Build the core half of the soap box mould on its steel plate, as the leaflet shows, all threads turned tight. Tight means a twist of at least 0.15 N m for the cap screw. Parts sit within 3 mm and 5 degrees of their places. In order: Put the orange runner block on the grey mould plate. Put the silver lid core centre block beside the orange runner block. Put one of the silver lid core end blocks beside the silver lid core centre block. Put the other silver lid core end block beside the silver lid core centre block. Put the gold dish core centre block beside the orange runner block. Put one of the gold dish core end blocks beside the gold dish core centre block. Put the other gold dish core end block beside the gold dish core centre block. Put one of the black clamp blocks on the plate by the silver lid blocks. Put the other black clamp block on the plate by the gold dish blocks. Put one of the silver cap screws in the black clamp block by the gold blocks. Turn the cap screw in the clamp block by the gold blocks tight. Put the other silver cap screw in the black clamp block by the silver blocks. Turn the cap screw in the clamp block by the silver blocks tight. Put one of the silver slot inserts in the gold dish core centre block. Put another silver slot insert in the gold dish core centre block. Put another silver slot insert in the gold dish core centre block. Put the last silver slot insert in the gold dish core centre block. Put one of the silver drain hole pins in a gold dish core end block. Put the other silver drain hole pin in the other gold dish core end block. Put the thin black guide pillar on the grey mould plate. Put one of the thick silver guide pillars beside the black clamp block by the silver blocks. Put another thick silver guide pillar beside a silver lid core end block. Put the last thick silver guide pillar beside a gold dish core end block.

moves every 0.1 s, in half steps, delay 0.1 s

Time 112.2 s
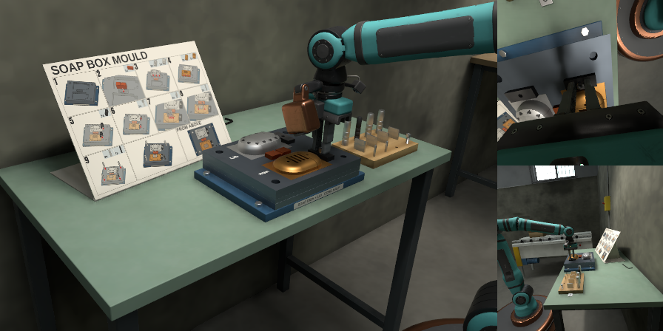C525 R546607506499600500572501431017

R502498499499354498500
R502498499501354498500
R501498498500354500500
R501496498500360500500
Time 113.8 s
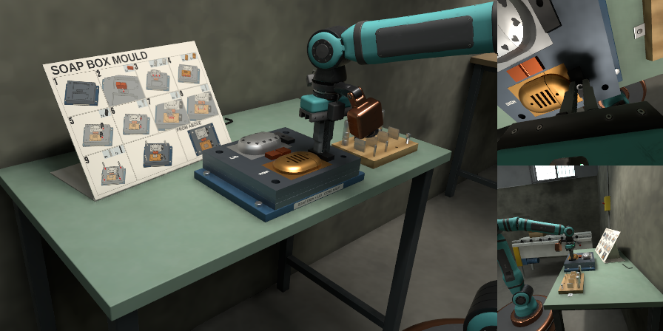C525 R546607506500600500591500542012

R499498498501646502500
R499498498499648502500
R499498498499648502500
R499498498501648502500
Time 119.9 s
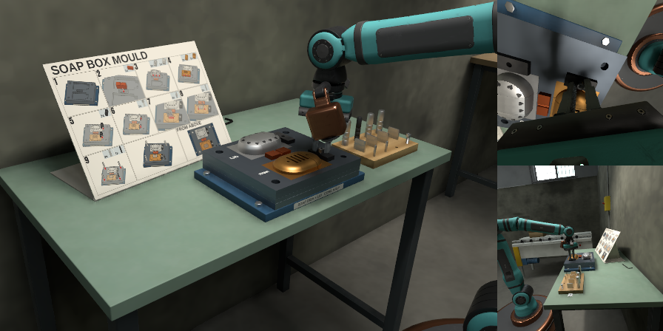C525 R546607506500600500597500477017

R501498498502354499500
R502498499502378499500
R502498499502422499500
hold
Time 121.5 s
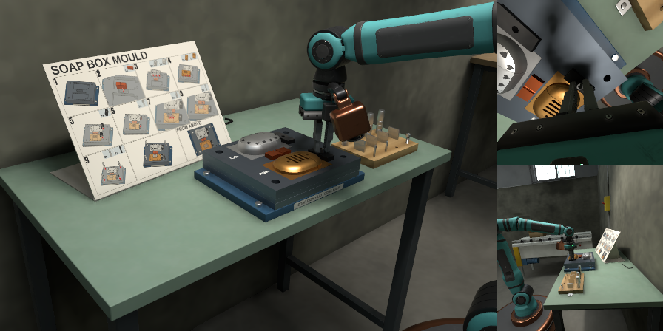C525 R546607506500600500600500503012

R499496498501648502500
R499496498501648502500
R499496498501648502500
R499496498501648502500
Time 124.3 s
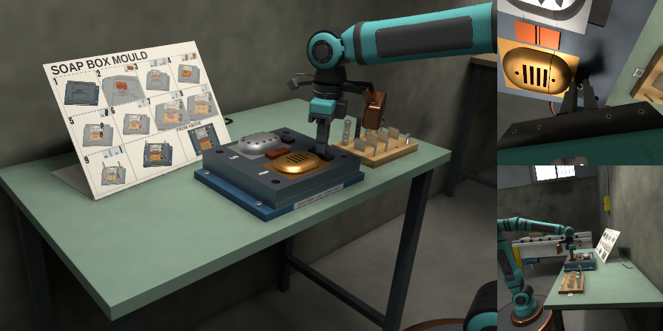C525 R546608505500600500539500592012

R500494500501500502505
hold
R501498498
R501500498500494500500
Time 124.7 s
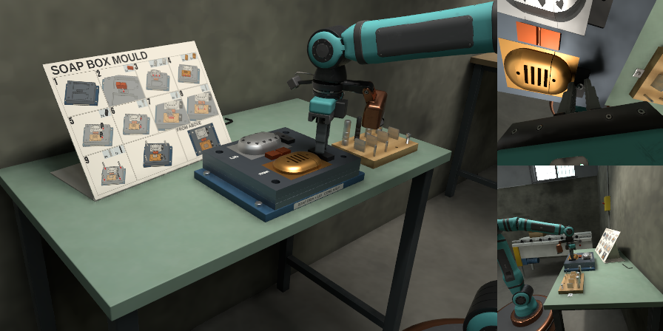C525 R546607506500600500539500592017

R501498498500458500500
R502498499500416500500
R502498499502382499500
R502498499502368499500
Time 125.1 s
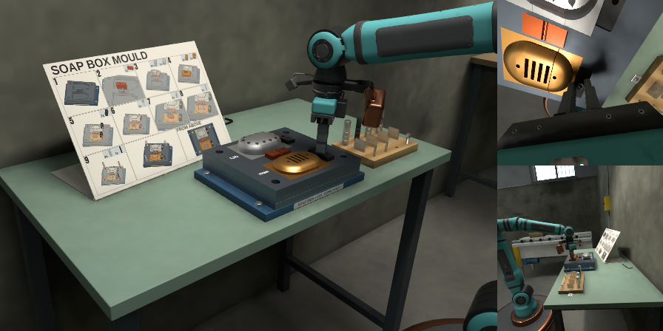C525 R546607505500600500521500598017

R501498498502364499500
R501498498500364500500
R502498499500364500500
R502498499500362500500
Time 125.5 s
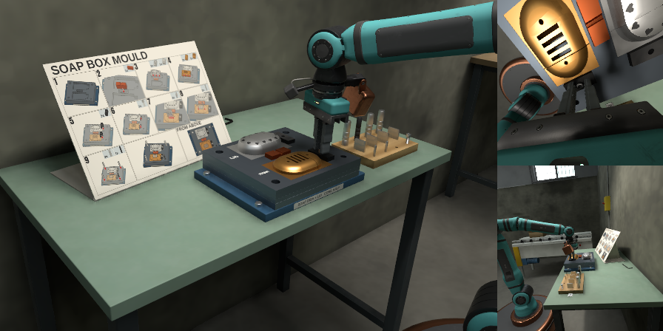C525 R546607505500600500448500585017

R502498499500362500500
R502498499500362500500
R502498499501364502500
R502498499501364502500
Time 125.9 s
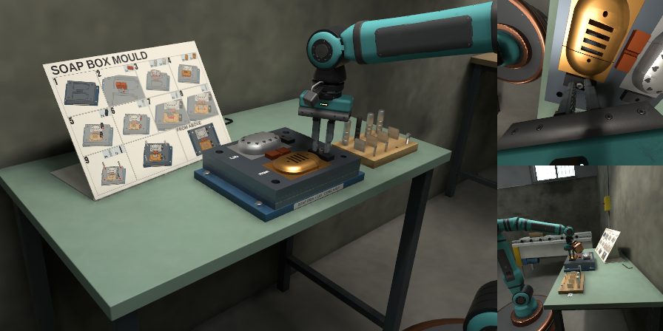C525 R546607506500600500403500523017

R501498498501364502500
R501498498502364499500
R502498499500364500500
R502498499500364500500
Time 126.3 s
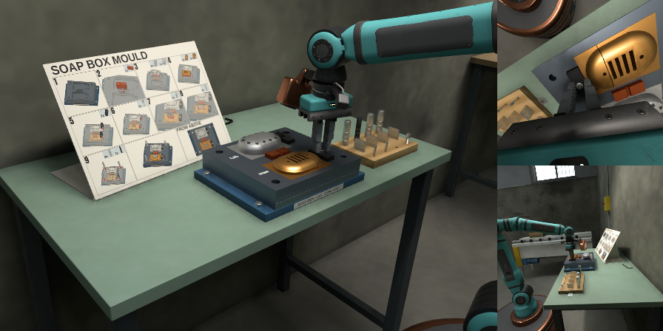C525 R546607505500600500414500448017

R502498499500362500500
R502498499500362500500
R502498499500362500500
R502498499500364500500
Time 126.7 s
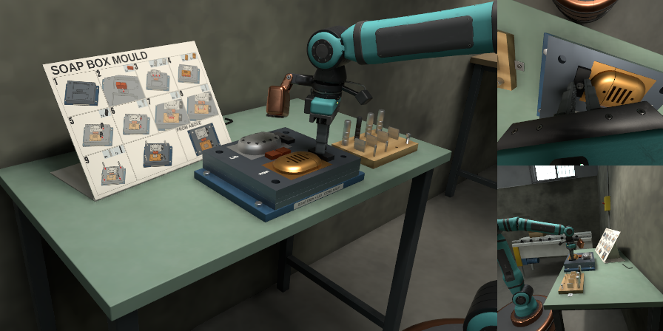C525 R546607505500600500476500403017

R502498499500364500500
R501498498500370500500
R499498498500406500500
hold
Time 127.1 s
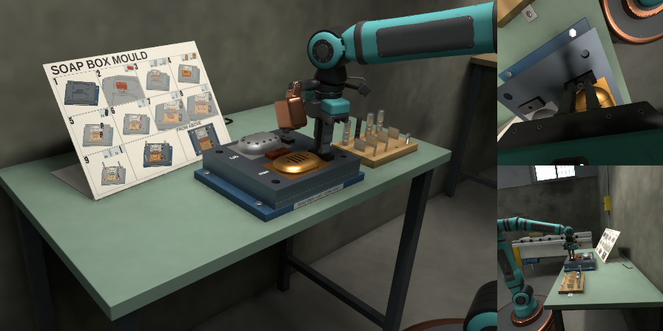C525 R546607505500600500551500414017

hold
R502498499500496500483
hold
hold
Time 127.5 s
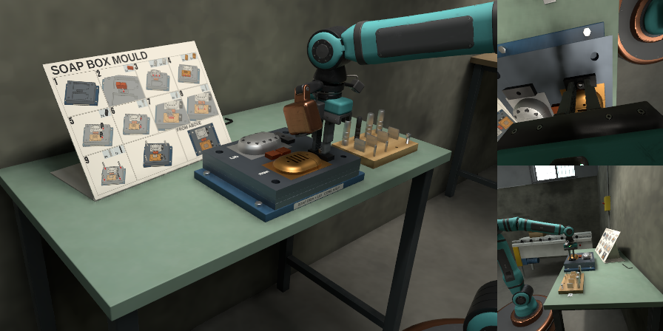C525 R546607505500600500569500427012

hold
R502498499500508500500
R502498499500542500500
R502498499500582500500
R502498499500614500500
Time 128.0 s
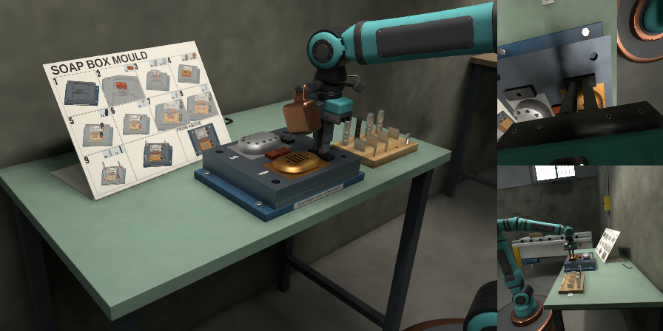C525 R546607505500600500564500423012

R502498499501626502500
R502498499501630502500
R502498499501632502500
R502498499500632500500
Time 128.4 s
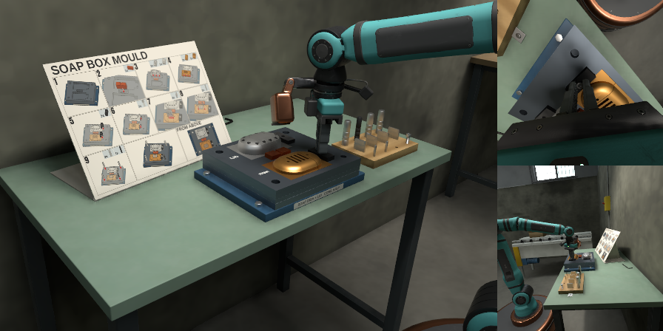C525 R546607505500600500502500400012

R502498499500632500500
R502498499500632500500
R501496498500632500500
R501496498500632500500
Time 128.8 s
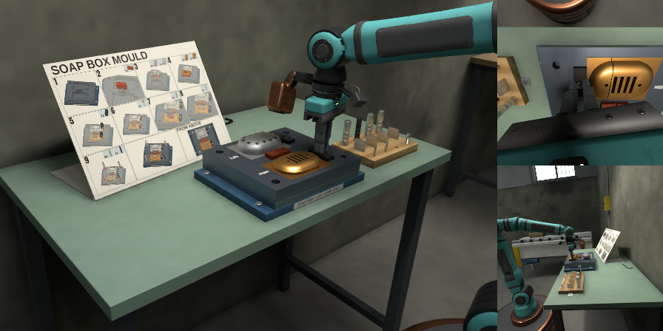C525 R546607506500600500433500426012

R501496498500632500500
R501498498500632500500
R499498498500632500500
R499498498500634500500
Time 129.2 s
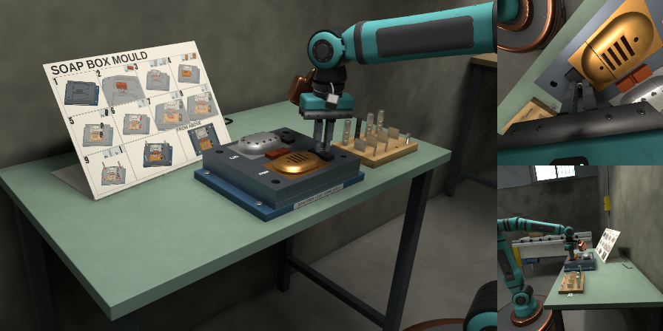C525 R546607506500600500400500491011

R499498498500634500500
R499498498500634500500
R500498500500632500500
R500498500500632500500
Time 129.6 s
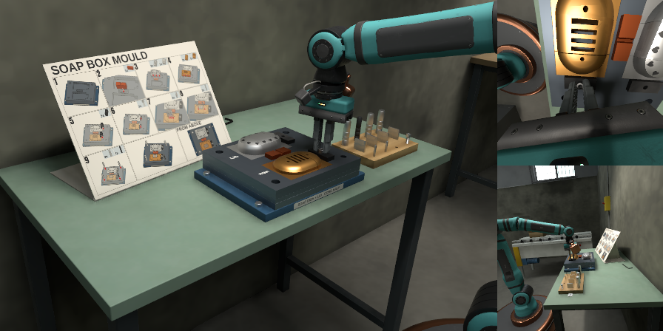C525 R546607505500600500422500562012

R500498500500626500500
R500498500501592502500
hold
hold
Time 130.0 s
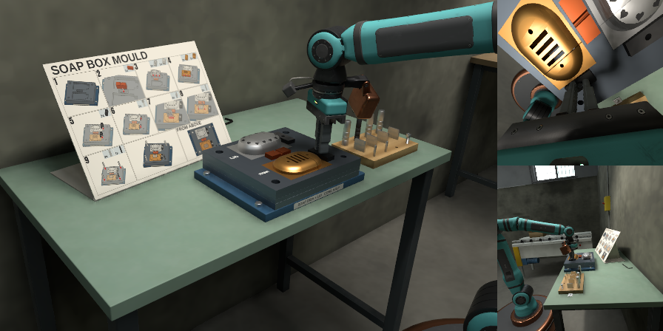C525 R546607505500600500480500598012

R502498499500506500500
hold
hold
hold
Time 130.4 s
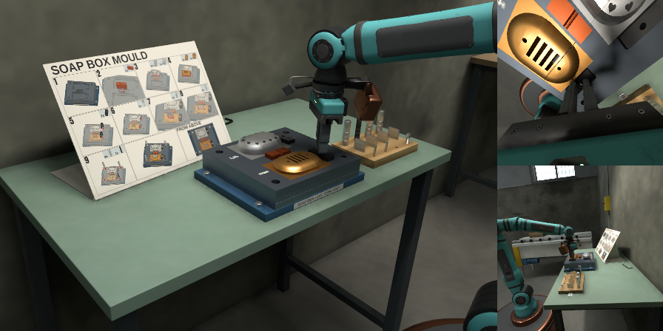C525 R546607505500600500488500599012

R502498499500530500500
R502498499500558500500
R502498499500582500500
R502498499500584500500
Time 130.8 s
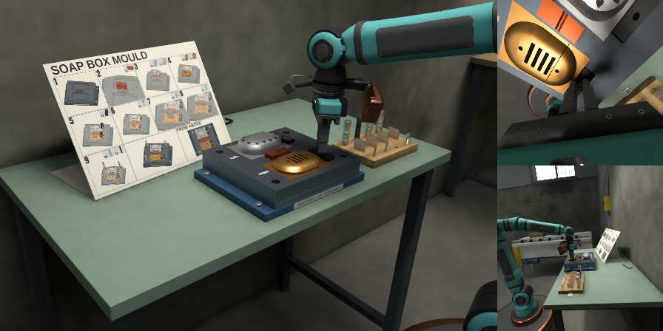C525 R546607505500600500507500600012

R502498499500562500500
hold
hold
hold
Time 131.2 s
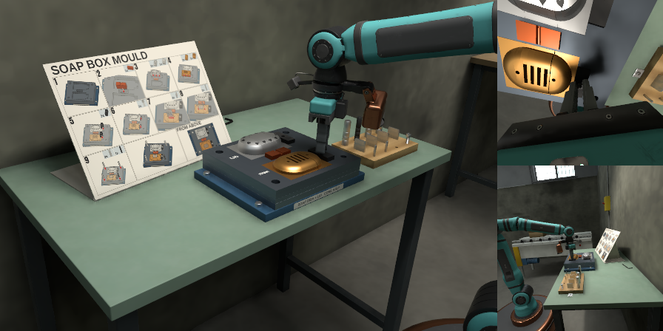C525 R546607506500600500539500592011

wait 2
R500498500500500500510
R500498500500500500506
hold
R501498498
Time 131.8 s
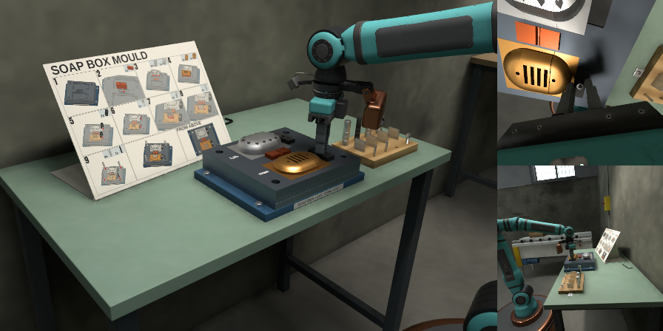C525 R546607506500600500540500592017

R501488498
R503474497
R512454505500490500500
R529438518500476500500
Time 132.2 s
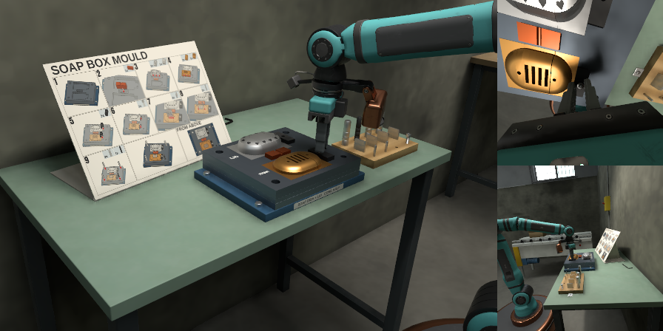C525 R546606505500600500539500592017

R552438539500452500503
R576452558500428500500
R597472571500410500500
R608488580500400500500
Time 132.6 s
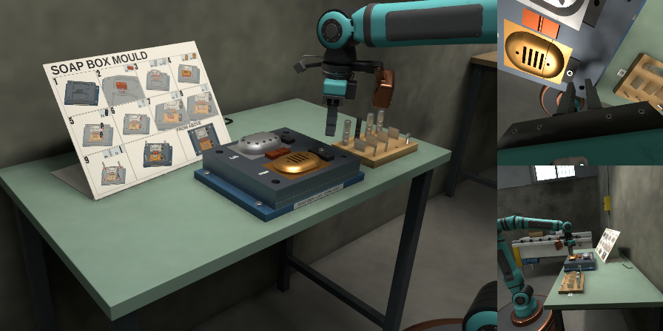C525 R553597511500600500518500598020

R613498583502394499500
R616504584502392499500
R616506584502392499503
R616506586502392499500
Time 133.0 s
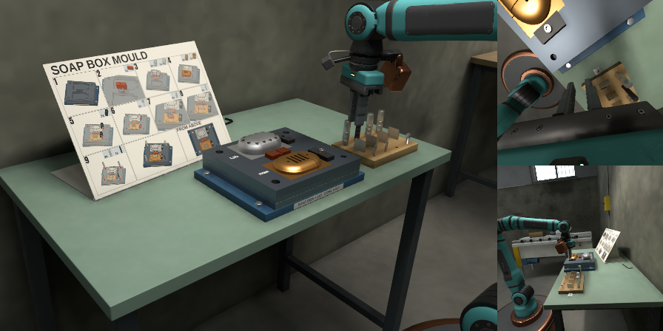C525 R570596524499600499461501592020

R616506586502392499500
R616506586504392499500
R616508586504392499500
R613514583504396499500
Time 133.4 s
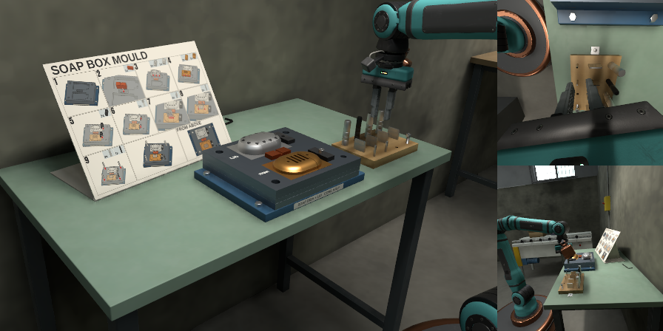C525 R589597538499600499415500552023

R610526579502398499503
R597542571502410499500
R581562559501426498500
R558572541501448498500
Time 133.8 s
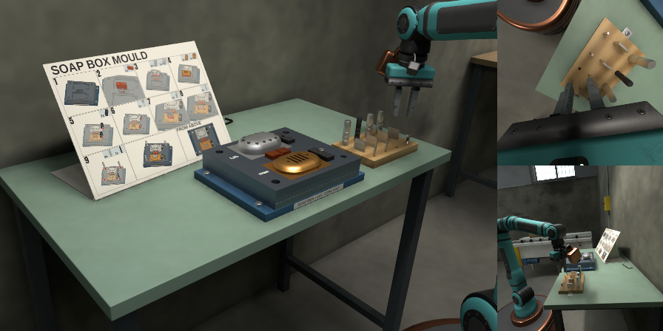C525 R606601551499600499400499497026

R536574522501468498500
R517564509
R507546502
R502528499
